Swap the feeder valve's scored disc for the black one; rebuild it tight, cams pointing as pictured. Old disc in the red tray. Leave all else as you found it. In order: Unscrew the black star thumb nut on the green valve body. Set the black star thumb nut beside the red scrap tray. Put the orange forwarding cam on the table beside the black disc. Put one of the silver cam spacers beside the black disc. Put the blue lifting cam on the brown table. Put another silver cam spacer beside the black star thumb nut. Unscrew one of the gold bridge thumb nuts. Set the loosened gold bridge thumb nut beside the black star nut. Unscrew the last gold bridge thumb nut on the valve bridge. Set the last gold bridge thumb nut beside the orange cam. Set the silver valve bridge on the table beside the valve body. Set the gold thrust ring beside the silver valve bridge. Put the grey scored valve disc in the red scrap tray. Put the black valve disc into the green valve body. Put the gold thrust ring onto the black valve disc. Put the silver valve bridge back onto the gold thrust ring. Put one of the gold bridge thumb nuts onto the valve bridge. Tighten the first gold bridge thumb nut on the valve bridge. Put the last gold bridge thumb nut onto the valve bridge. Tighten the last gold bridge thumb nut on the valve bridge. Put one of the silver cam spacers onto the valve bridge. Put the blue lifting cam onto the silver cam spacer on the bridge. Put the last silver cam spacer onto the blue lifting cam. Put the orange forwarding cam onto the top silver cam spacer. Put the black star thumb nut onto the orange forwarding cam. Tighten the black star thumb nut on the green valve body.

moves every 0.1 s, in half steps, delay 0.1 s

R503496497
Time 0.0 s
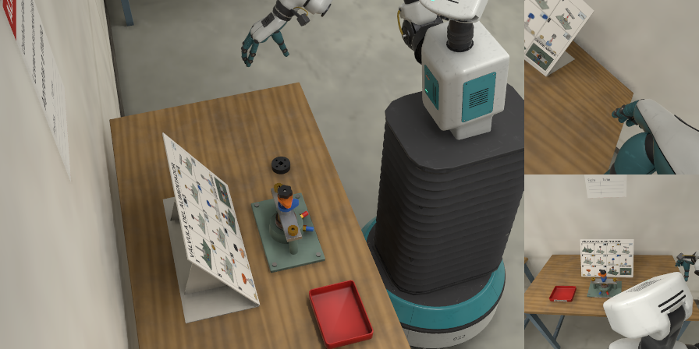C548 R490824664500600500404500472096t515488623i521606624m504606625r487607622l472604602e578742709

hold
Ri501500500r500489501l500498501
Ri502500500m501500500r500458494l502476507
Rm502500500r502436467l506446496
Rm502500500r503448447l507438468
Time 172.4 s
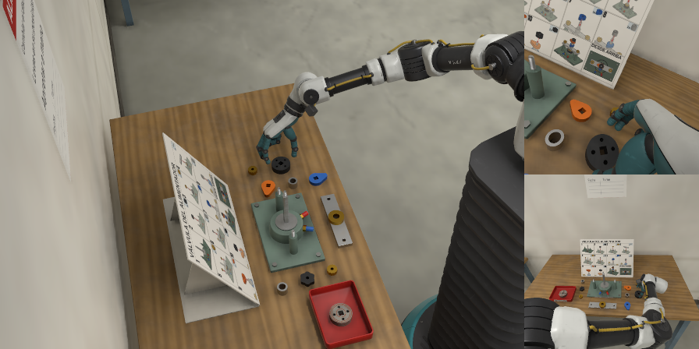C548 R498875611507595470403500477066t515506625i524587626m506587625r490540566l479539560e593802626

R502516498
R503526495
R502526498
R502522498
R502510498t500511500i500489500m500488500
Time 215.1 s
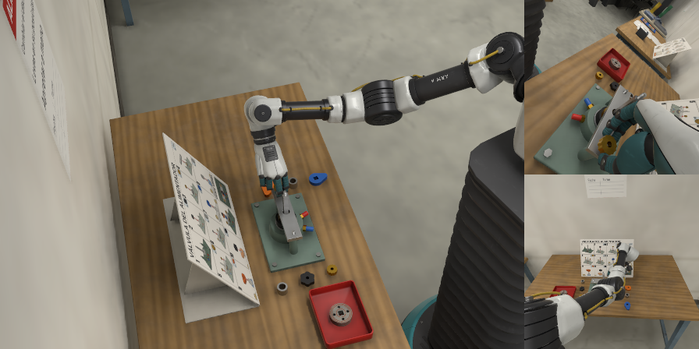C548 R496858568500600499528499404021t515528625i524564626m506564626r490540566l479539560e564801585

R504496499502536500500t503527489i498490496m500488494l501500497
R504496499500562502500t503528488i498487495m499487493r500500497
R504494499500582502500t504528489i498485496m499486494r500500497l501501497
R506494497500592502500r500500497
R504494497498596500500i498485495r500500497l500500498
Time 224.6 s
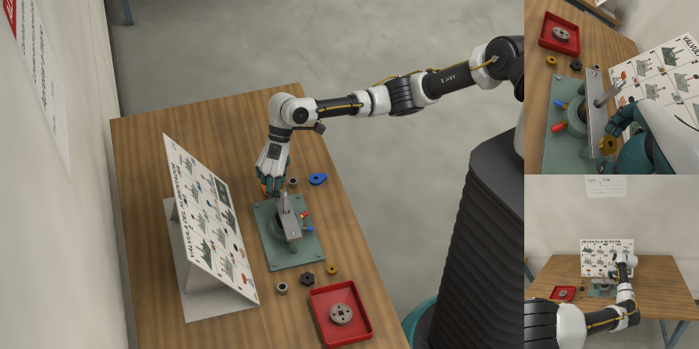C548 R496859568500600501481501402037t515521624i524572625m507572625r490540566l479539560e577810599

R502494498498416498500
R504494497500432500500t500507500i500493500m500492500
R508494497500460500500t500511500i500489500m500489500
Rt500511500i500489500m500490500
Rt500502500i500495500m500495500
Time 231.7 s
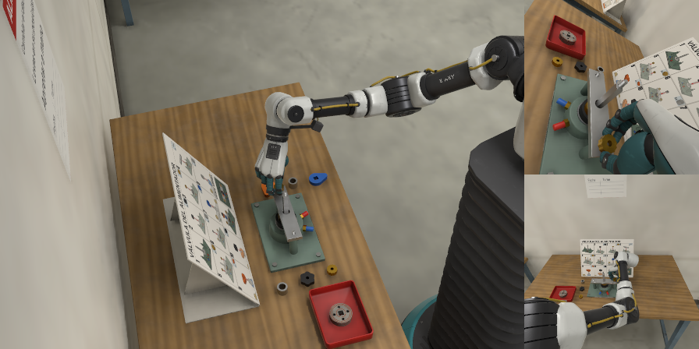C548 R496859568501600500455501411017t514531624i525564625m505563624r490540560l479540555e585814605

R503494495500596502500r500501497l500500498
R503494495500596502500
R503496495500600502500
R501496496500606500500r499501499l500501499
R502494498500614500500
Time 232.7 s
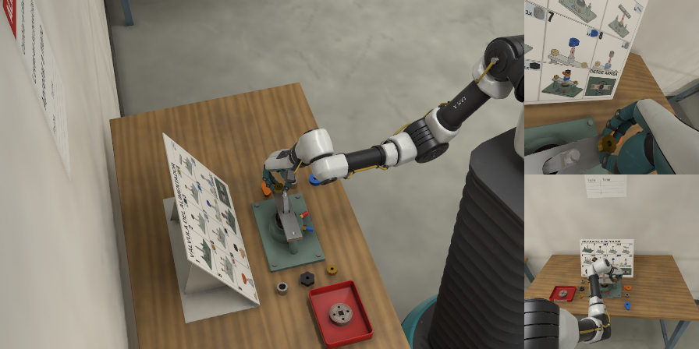C548 R497859568500600498427501568017t514530624i525563625m506562624r490542556l478542551e590827570

R500494498502614500500
R500494500502602500500
R500494500502580498500
R500494500502544498500t507529488i497485494m500489495r500501500
hold
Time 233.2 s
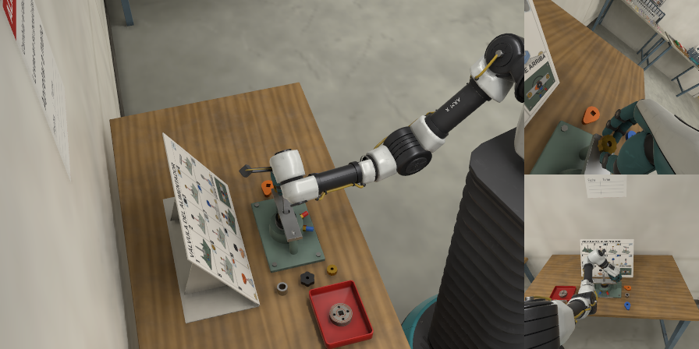C548 R497859567500600499502501600017t513530624i524563625m506562624r490542556l478542551e575815556

hold
Rt506525490i497487495m500491496
R500494502502494500500t502511497i499495498m500496498
R500496502502466500500t499499500i500501500m500501500
R500496500500436500500t499498500i501503500m500503500
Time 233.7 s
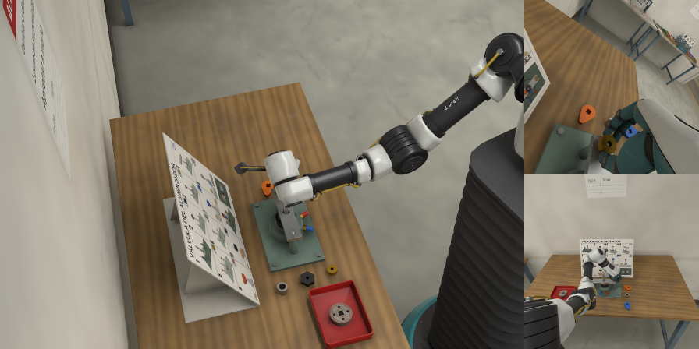C548 R497859568500600500502500600019t514529624i524564625m506562624r490543556l478542551e577816557

R502496500500408500500t500496500i501504500m500505500
R502496500500390500500t500492499i500508500m500509500r500498503l500498503
R504496501500380500500t501492500i500506501m500509501r500499503l500499503
R504494499500378502500t501496500m500505501r500498507l501498506
R504494499500378502500m500501501r500500504l500500504
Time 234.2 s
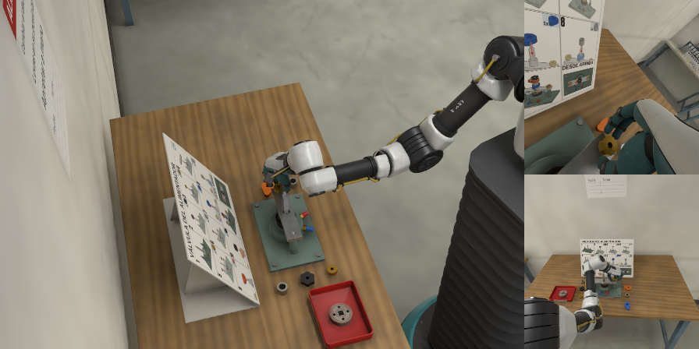C548 R496859568501600500425501566037t514521624i524572625m506573625r490542559l478541553e592829575

R502496498500382500500r500499503
R502496498500382500500r500500502l500500502
R502496498500386500500
R502496500498392500500r500500502
R502496500498400500500r500500502l500500501
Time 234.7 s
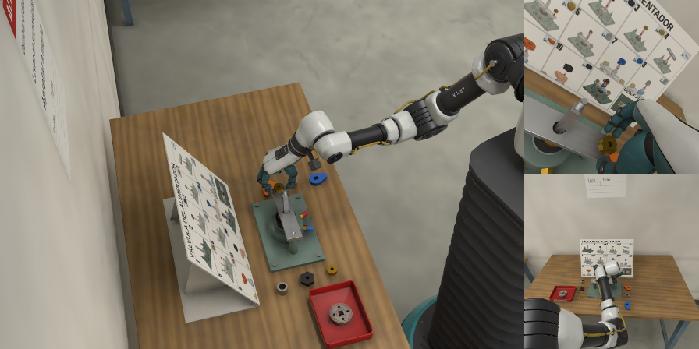C548 R497859568500600501404501472037t515521624i524572626m506573625r490541564l478540558e594822601

R500498500498404500500
R500496500498404500500
R500496500500404498500l501499501
R500496500500404498500r500499501
R500496498500400498500
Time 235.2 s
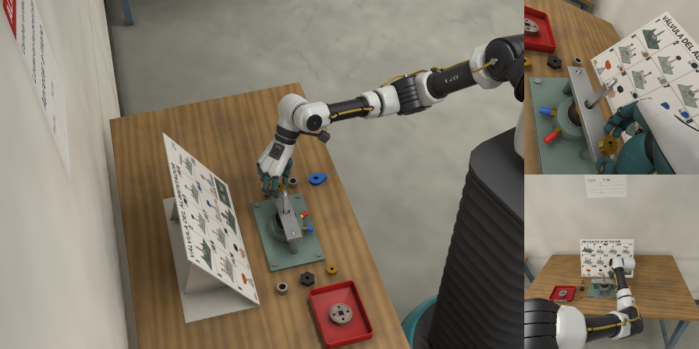C548 R497859568500600501456501410037t515521624i524572626m506573625r490541566l479539559e581812602

R500496498498406498500
R502494498498418498500
R504494497500432500500t500506501i499491500m500493500
R506494497500458500500t500511501i499488500m500488500
Rt500511500i500493499
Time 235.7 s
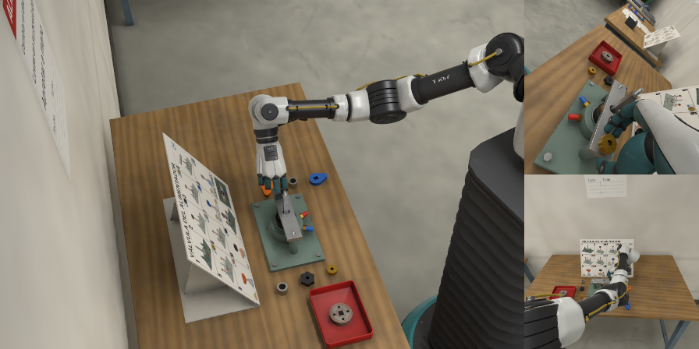C548 R496859568500600499525499403030t515523624i524568626m506569626r490540566l479539560e565801585

R506496501502498500500t500506500i500495500
R506496501502506500500t501507498i499493498m500498499r500500499
R504496501502530500500t502517494i498488496m500493496r500500497l500500498
R504496501500554500500t503521492i498486495m500491495
R505496503500576502500t504522493r500500497l501500497
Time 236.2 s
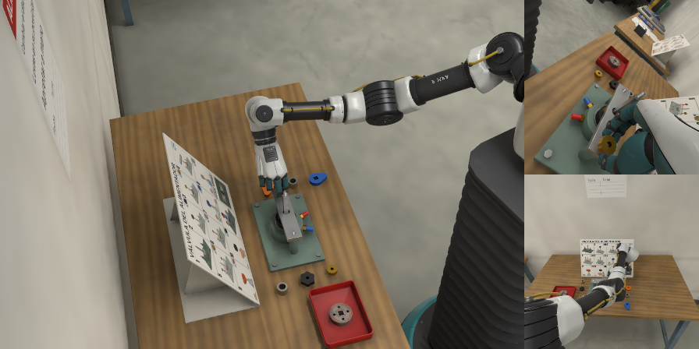C548 R496859568500600500516500401018t513529624i524563626m506562625r490540565l479539559e569806590

R504494501500590502500t505525491i498484495m499489495r500500497
R506494501500598500500t506529489i497482494m499487494r500500497l501501497
R506494499498600500500t506528489r500500497
R504494497498598502500t507526490i496484494m499488494r500500497l500500498
R504494497498598502500t508524491m499488495r500500497l500500498
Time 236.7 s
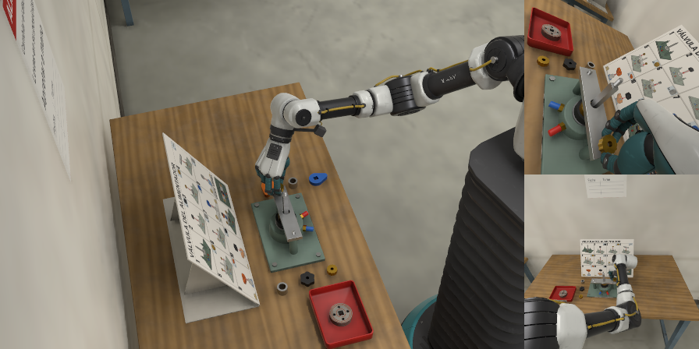C548 R496859568501600500442501418017t512531624i525563626m507562625r491540560l479540555e587815606

R504494497500596502500t507522492i497485495m499490496l500500498
R504494497500600502500t507521493i498486495r500501498l500501498
R504494497500606502500t506520493m500491496
R503494495500612502500t506519493l500501499
R503494495500618500500t506519494m500492497r499501499l500501499
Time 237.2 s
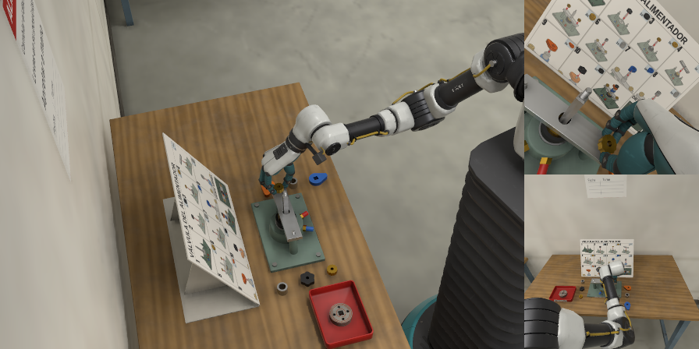C548 R496859568500600500400500490017t514530624i525563626m506562625r491540557l479541552e596827593

R501494496500622500500
R501494496502622500500t506521493i497485495m499491496r499501499l500501499
R501494496502622502500
R501494496502620502500
R500492498502616500500t506522492r500502499
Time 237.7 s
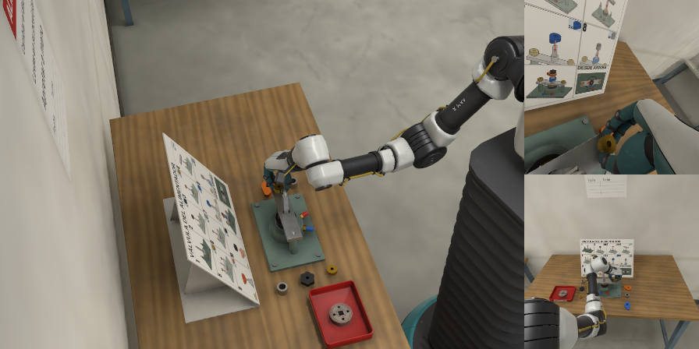C548 R497859568500600499440501580017t515530624i525563626m506561624r490541556l478542551e587825566

R500492498502606500500
R500492498502582502500
R502492498500548502500
R502492500t509523492
hold
